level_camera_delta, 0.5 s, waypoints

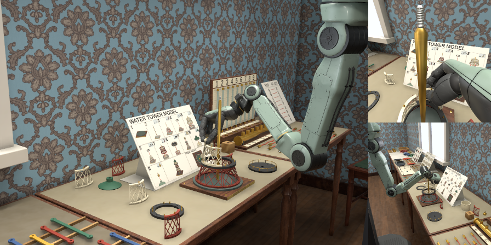R 93 408 1501, -35 84 -41, -81 -5 58, 0, tips 19 47 147, 30 64 149, 8 61 149, -14 52 68. Base. Camera 1348, 0 22 98, 100 -1 0

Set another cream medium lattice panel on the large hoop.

R502501497502503498500t503513495i498491496m500496498r500500500 B500500500
